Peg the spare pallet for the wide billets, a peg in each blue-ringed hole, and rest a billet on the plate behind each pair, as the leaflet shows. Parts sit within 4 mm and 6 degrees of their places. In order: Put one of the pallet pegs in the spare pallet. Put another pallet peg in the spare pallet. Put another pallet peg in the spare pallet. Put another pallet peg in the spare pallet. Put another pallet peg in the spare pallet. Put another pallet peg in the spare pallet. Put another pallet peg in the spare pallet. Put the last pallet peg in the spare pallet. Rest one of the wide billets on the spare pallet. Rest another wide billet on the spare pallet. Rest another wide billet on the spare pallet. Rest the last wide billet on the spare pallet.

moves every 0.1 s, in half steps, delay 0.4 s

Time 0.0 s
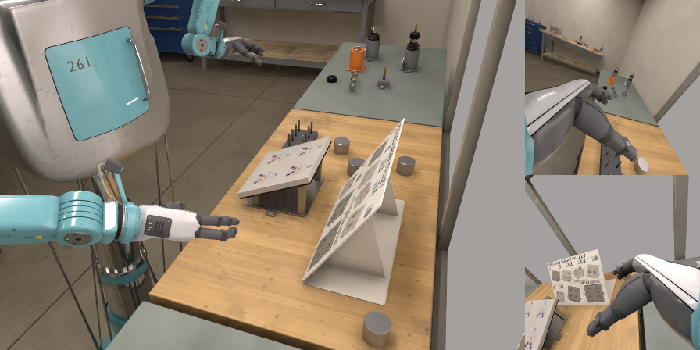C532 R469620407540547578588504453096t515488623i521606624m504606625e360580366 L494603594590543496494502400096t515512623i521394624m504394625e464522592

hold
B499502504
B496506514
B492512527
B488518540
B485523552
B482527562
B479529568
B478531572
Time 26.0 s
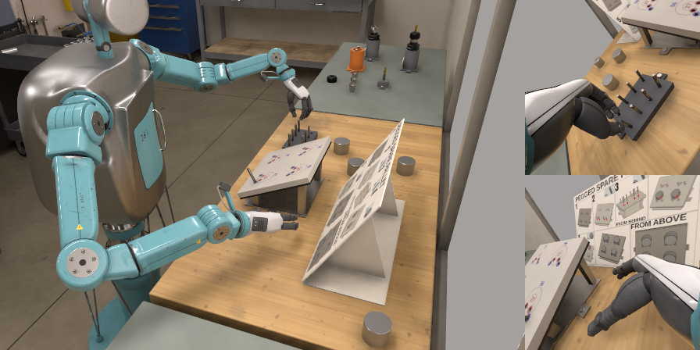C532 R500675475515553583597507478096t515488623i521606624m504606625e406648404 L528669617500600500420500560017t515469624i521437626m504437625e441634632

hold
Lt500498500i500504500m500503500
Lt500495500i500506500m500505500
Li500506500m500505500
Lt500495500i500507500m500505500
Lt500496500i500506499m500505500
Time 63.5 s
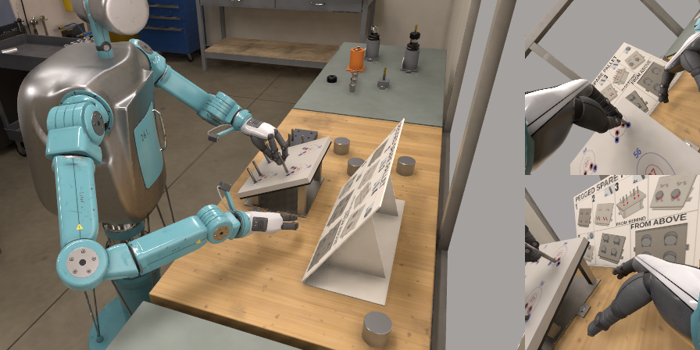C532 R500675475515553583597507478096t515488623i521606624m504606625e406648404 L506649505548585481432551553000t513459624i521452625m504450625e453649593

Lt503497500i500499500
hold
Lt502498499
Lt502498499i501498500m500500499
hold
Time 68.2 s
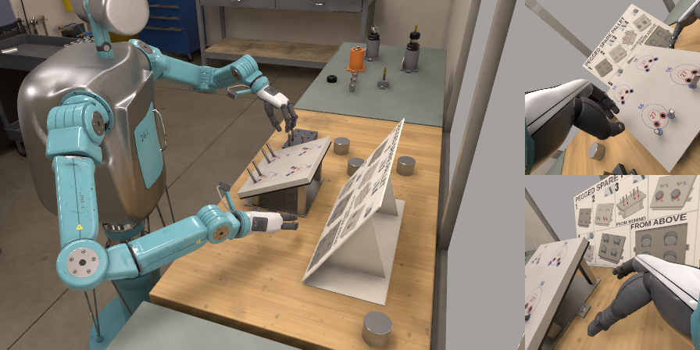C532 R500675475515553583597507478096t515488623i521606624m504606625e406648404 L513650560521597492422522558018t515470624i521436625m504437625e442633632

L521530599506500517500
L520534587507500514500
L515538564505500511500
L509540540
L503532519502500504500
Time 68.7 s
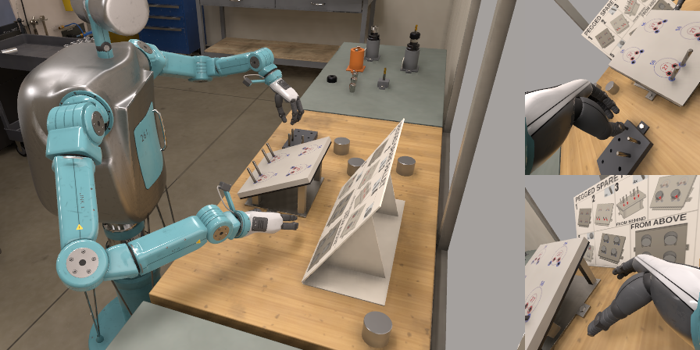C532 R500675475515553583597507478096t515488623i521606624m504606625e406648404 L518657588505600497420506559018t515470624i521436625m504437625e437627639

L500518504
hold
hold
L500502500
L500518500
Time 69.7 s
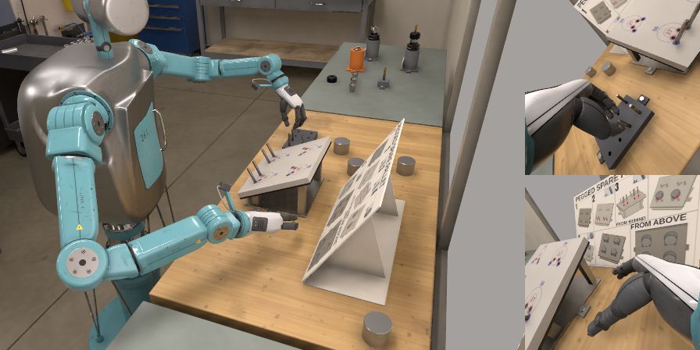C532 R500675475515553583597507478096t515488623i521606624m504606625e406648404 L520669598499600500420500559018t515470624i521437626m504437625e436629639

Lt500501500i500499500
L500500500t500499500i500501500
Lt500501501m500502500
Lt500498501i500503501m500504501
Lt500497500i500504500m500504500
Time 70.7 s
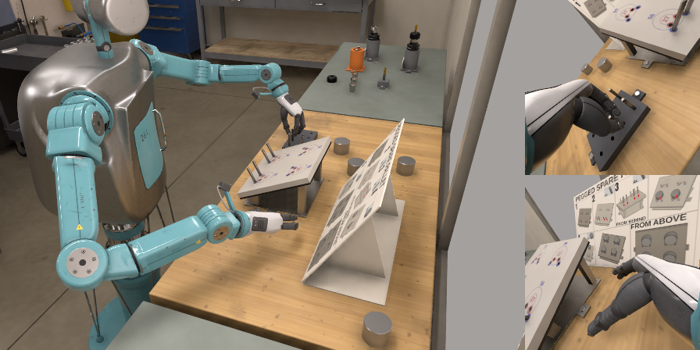C532 R500675475515553583597507478096t515488623i521606624m504606625e406648404 L521674598500600500420500560006t516464624i521444625m504443625e436631638

Lt500495498i500503498m500501498
L500500500
L500498500t500493498i500504499m501505498
L500492500i500503500
L500474500
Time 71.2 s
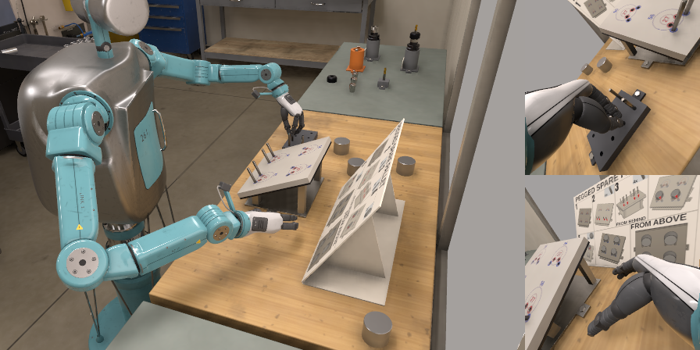C532 R500675475515553583597507478096t515488623i521606624m504606625e406648404 L521674598500600500420500560000t516462625i521449626m504446626e436631638

L499452498
L499428489499500498500
L495412473498500496500
L489416447498500492500
L482434421497498490500e513486498
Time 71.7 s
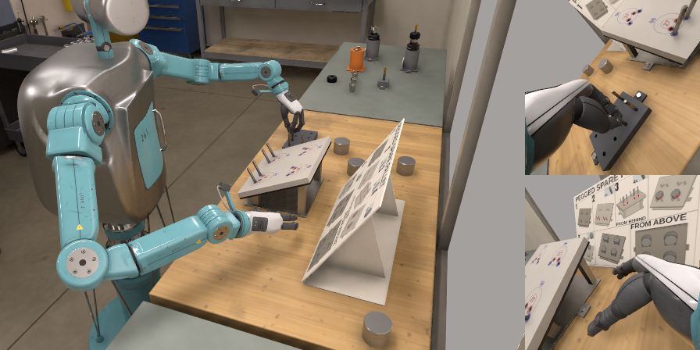C532 R500675475515553583597507478096t515488623i521606624m504606625e406648404 L521669598500600500420500560000t516460624i521451625m504446626e436629639

L479456403495498487500
L478470395494500485500
L477480388494500485500
L477482388494498485500
L476482391494500485500
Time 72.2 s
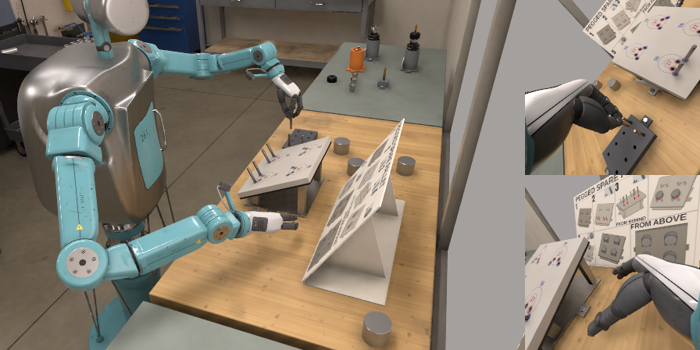C532 R500675475515553583597507478096t515488623i521606624m504606625e406648404 L517650582508600498420508559000t516460624i521451625m504446626e439625639

L476482391496500484500
L478482390496500484500
L477482388494500483500
L475482389494500483500
L476484391494498485500
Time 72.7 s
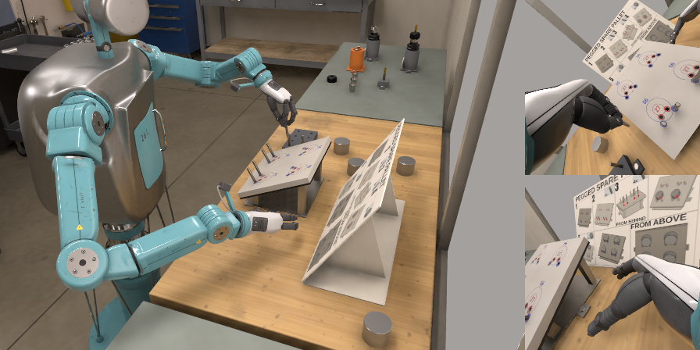C532 R500675475515553583597507478096t515488623i521606624m504606625e406648404 L511645553522597494421522558000t516460624i521451625m504446626e447632628

L479486394496498484500
L481490397496500484500
L487500405495500487500i500500499m500506498
L494512418496500488500e511510434
L503528440498500492500
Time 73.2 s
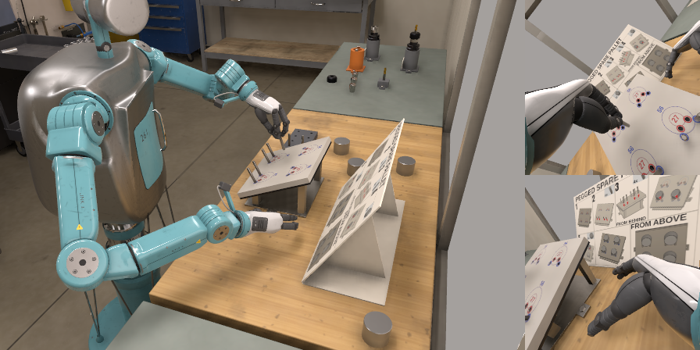C532 R500675475515553583597507478096t515488623i521606624m504606625e406648404 L505640524536593490425536556000t516460624i521451625m504446626e457639606

L511534465
L509526487i500503500m500504498
L503510496
hold
L500500500
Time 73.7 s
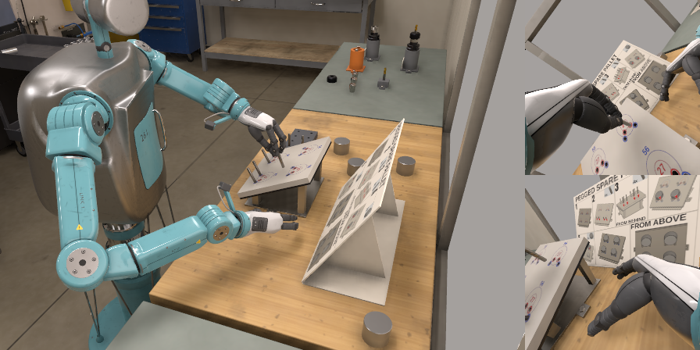C532 R500675475515553583597507478096t515488623i521606624m504606625e406648404 L505644505544589488428543554000t516460624i521450624m504447626e459642591

Lt499496499i499502499
hold
hold
hold
L499502503494500492500
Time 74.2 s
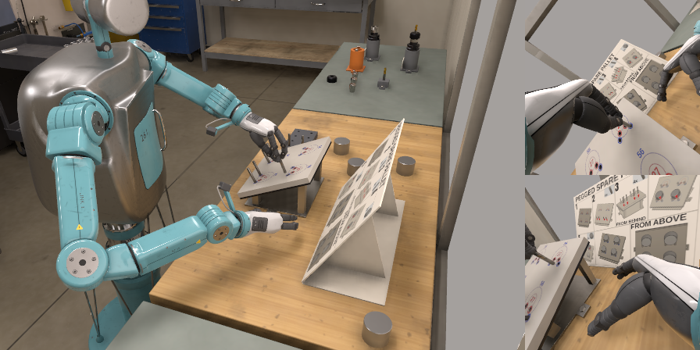C532 R500675475515553583597507478096t515488623i521606624m504606625e406648404 L505646505544589487428543555000t516460624i522450625m504447626e458643591

L496506505491502487500
L497506504493502490500
L500504500
L506508499
L508510498
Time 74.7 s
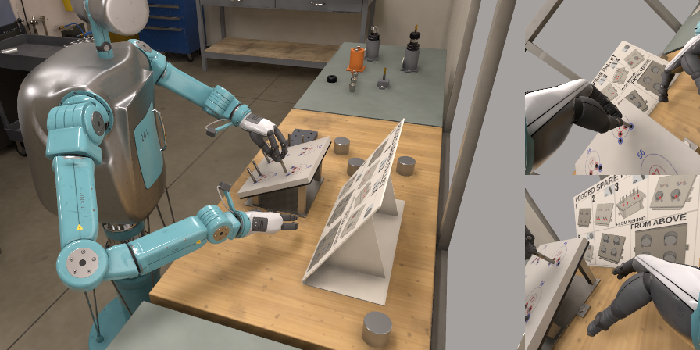C532 R500675475515553583597507478096t515488623i521606624m504606625e406648404 L505646505548586484431548553000t516460624i521451625m504447626e457645593

L510512497
L507516496
L507518496
L506516499
hold
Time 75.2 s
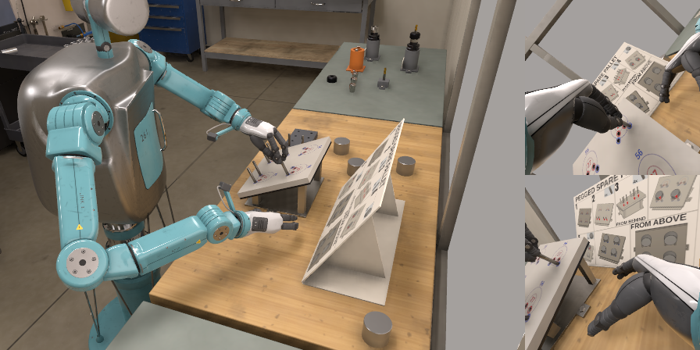C532 R500675475515553583597507478096t515488623i521606624m504606625e406648404 L506648505549585483432550553000t515460625i521450625m504447626e455646594

hold
L500500500
hold
Li500502499m501503498
Lt500499499i500499500m501500499
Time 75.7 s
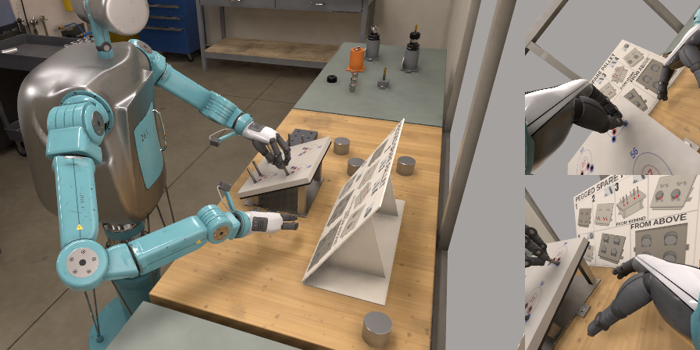C532 R500675475515553583597507478096t515488623i521606624m504606625e406648404 L507651504549585483432550553000t515460625i521450625m504447626e454647594

Lt500504499i500492500m500495499
Lt499508500i500488501m500492500
Li500487501m500493499
Li500492501
Lt500502500i500498500
hold
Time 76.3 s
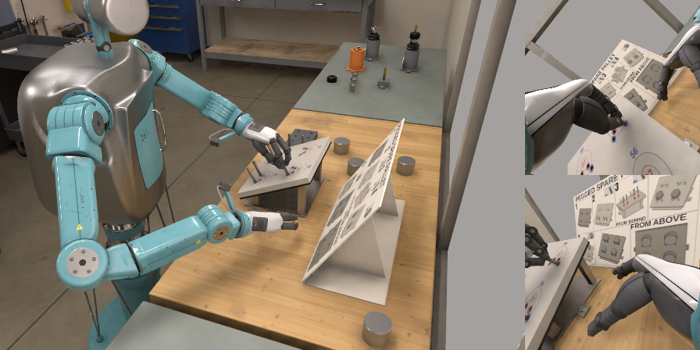C532 R500675475515553583597507478096t515488623i521606624m504606625e406648404 L507651504549585483432550553004t515463624i521445625m504442625e454647594

L499496498t500502500i500499499m500499500
L490476503
L482456514501500502500i500499500
L490458546504500507500e513472534
L505472576505500513500e506466564
L521494597506500517500
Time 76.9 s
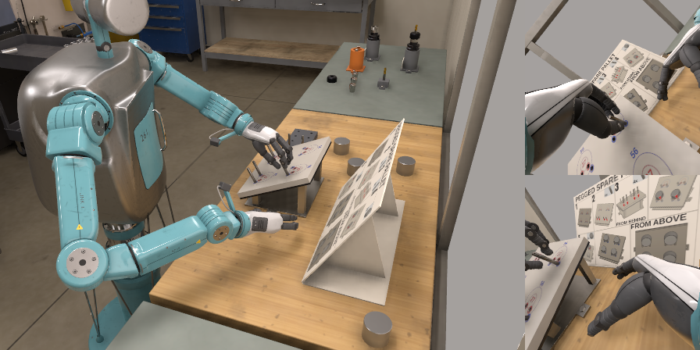C532 R500675475515553583597507478096t515488623i521606624m504606625e406648404 L507651504549585483431550553016t515468624i521438625m504437625e455647594

L530510603507502519500
L534520606506502521500
L537522607506500521500
L537522607506500521500
L536522605508500520500
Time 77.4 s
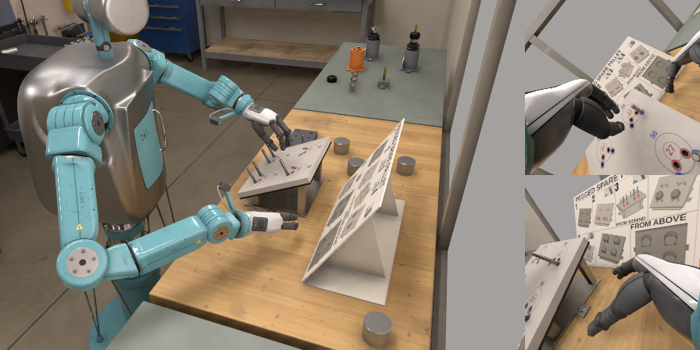C532 R500675475515553583597507478096t515488623i521606624m504606625e406647404 L507644519542589485428543554017t515469624i521437626m504437625e456641605

L536522605508502520500
L539522606506502520500
L539522606506500520500
L535524603507500519500
L533528595507500519500
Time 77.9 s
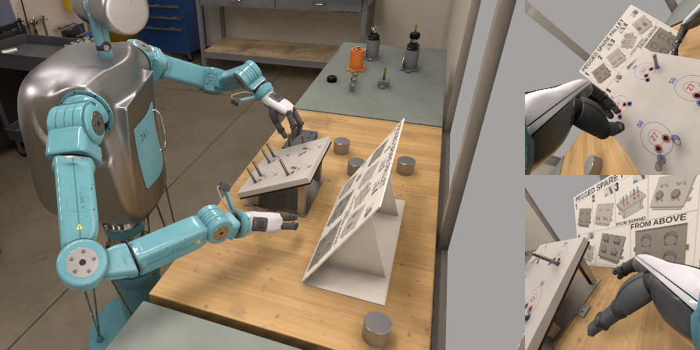C532 R500675475515553583597507478096t515488623i521606624m504606625e406647404 L517650550523597492422523558017t515469624i521437626m504437625e449631626

L531532587506500517500
L522538565505500513500
L513542543504500507500
L506532520502500504500
L503518505
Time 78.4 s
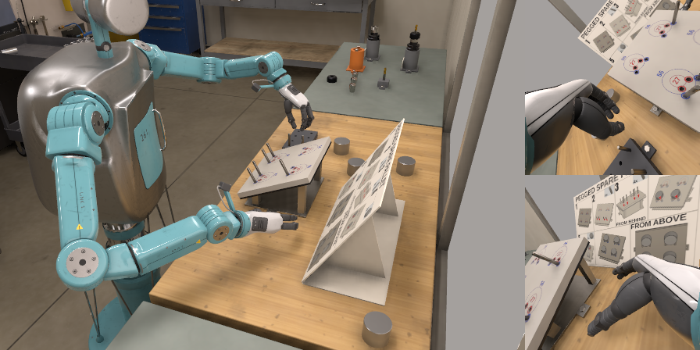C532 R500675475515553583597507478096t515488623i521606624m504606625e406648404 L526657577505600498420506559017t515469624i521437626m504437625e447626632

L502508499
hold
hold
hold
L500518500
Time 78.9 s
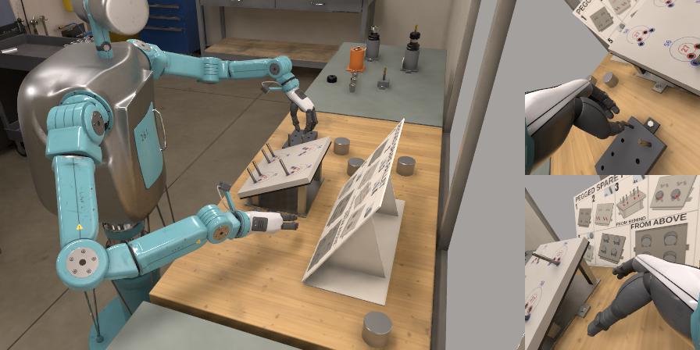C532 R500675475515553583597507478096t515488623i521606624m504606625e406648404 L529665584500600499420500560017t515469624i521437626m504437625e447627631

L500536500t500498500i500502500m500502500e497506499
L498544501503502501500t501496499i500503499m500501500
L500538500t500498500i500502500m500502500
L499524498500500500500t500497500i500502500m500501500
L500508500t500496499i500503499
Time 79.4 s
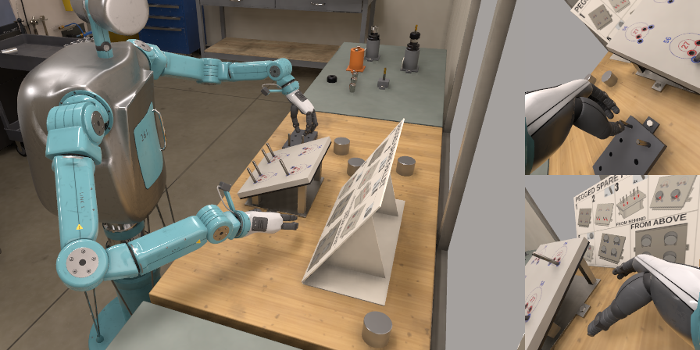C532 R500675475515553583597507478096t515488623i521606624m504606625e406647404 L529669584500600500420500560017t515469624i521437626m504437625e447628631

Lt500501500i501500500
Lt500499500i500502500m500502500
L500500500t500498501i500503501m500505500
hold
Lt500496500i500505500m500505500
Lt500495500i500506500m500505500
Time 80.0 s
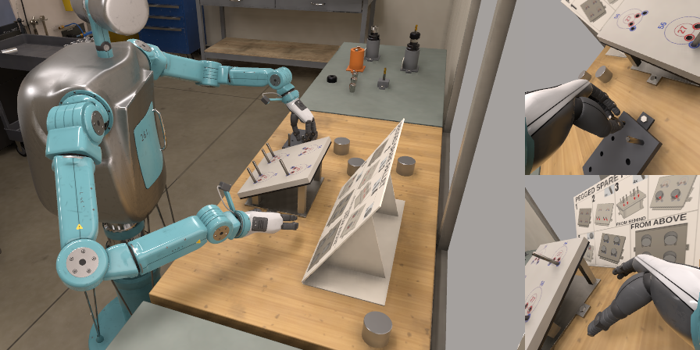C532 R500675475515553583597507478096t515488623i521606624m504606625e406647404 L529674584500600500420500560011t515466624i522440625m504439625e446630630

Lt500495500i500506500m500505500
Lt500499499i500502499m500500499
Lt500497498i500502498m500501499
Lt500496498
L500498500t500494499i500502500m500504499
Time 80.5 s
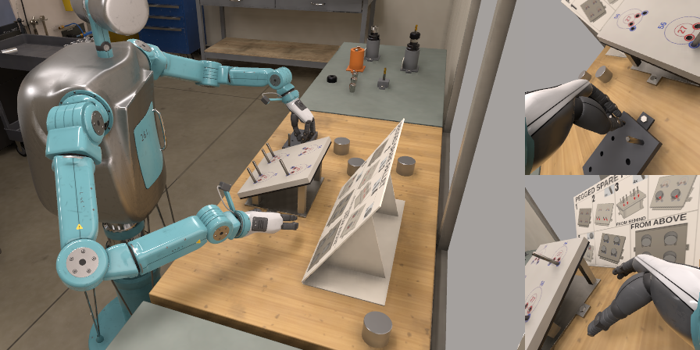C532 R500675475515553583597507478096t515488623i521606624m504606625e406647404 L529674584500600500420500560000t515461625i521447626m504446626e446630630

L500492500t500495499
L500476500
L500458500i499503499
L499436494
L494420483499500498500
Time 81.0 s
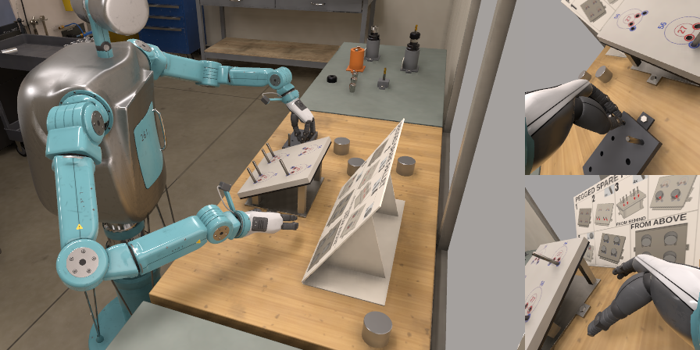C532 R500675475515553583597507478096t515488623i521606624m504606625e406647404 L529673584500600500420500560000t516460624i521449626m504445626e446629630

L486418460498500492500
L478428439496500488500
L471446421494498485500
L467462409495498482500i500502499
L466474403494500480500t500495499i500503499
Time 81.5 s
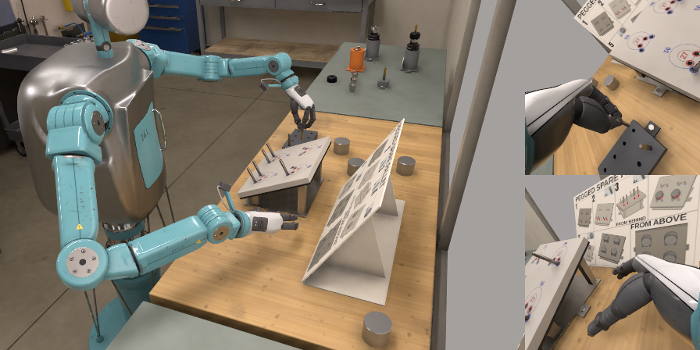C532 R500675475515553583597507478096t515488623i521606624m504606625e406647404 L528656580503600500420502560000t516460624i521450625m504446626e448624632

L466478403493500481500
L466480403493500481500
L464480404494500480500
L466480403494498480500e526520455
L467482405494498483500
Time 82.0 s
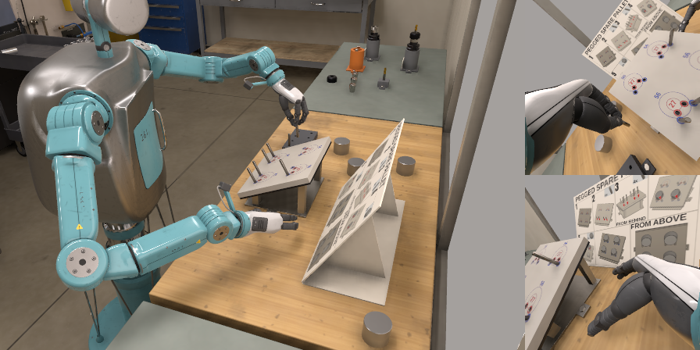C532 R500675475515553583597507478096t515488623i521606624m504606625e406647404 L519646557519598495421518558000t516459624i521450625m504446626e450627628

L468484406494500483500
L471490409495500482500
L478498417495500482500
L487510426495500487500
L499526449497500490500
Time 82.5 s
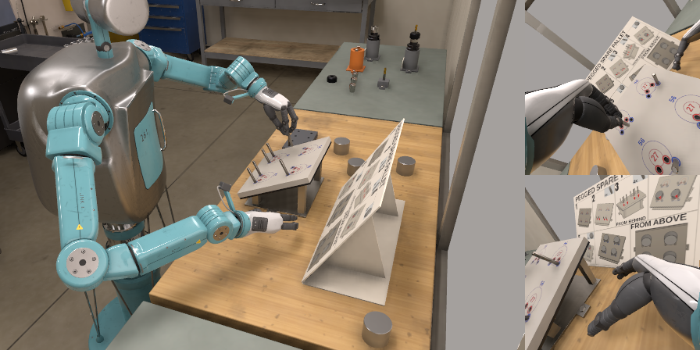C532 R500675475515553583597507478096t515488623i521606624m504606625e406648404 L511641531535593490425535556000t516460625i521450625m504446626e456633615

L508534471
L508524489499500498500
L503510496
hold
hold
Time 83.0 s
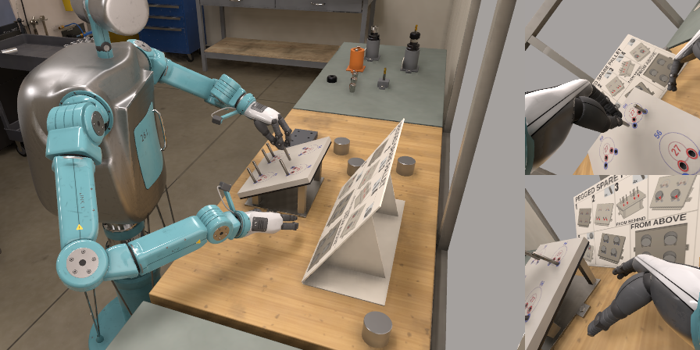C532 R500675475515553583597507478096t515488623i521606624m504606625e406648404 L508644515545588487429544555000t516460625i521450625m504446626e458640602

hold
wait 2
L501502502496502500500
L500506504490504503500
L504510503
L507512501
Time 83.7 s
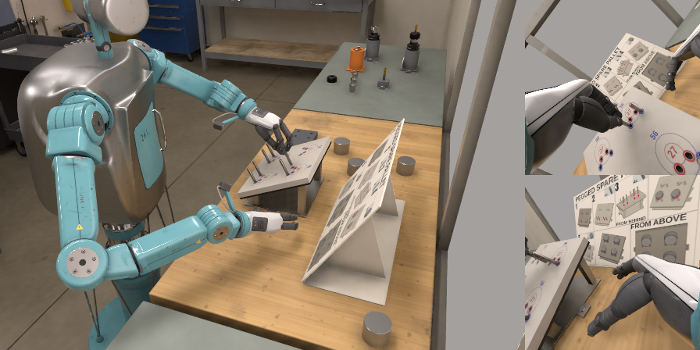C532 R500675475515553583597507478096t515488623i521606624m504606625e406648404 L509646515545588487429544554000t516460625i521450625m504446626e457640602

L509514495
L507516496e499500503
L506516499
L506514499
L504510498
